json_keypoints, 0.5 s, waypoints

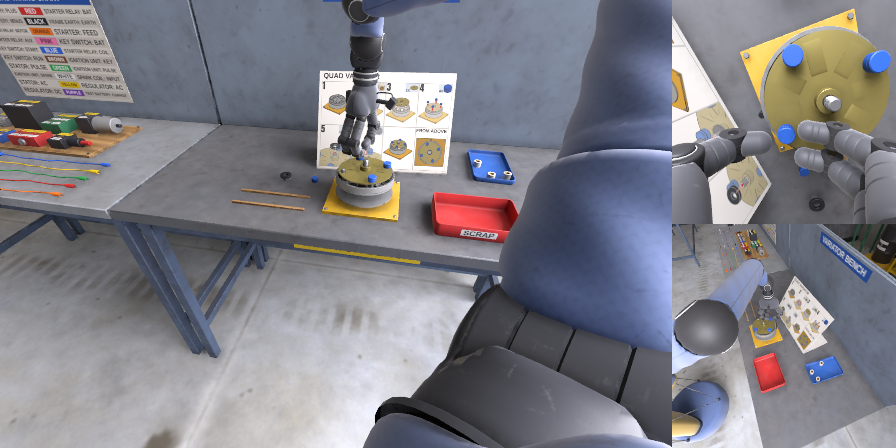R 637 -642 116, 1 0 -100, -24 97 0, 24, tips 0 -24 159, 15 23 160, -15 22 160. Base. Head -43 39. Camera 117 -66 484, 57 -53 -63, -68 -73 0
{"arm": {"points": [635.8, -641.8, 236.3, 642.0, -663.1, 116.3, 631.7, -620.5, 116.3], "thumb": [0.0, -23.9, 158.7], "index": [15.2, 22.6, 160.0], "middle": [-15.2, 22.2, 160.4]}, "base": [0.0, 0.0, 0.000], "head": [-0.748, 0.678]}

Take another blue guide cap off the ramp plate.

{"arm": {"points": [636.1, -642.1, 214.5, 642.4, -663.3, 94.6, 632.0, -620.8, 94.5], "thumb": [0.0, -24.2, 158.2], "index": [15.2, 22.8, 160.1], "middle": [-15.2, 22.6, 160.4]}, "base": [0.1, 0.0, 0.001]}
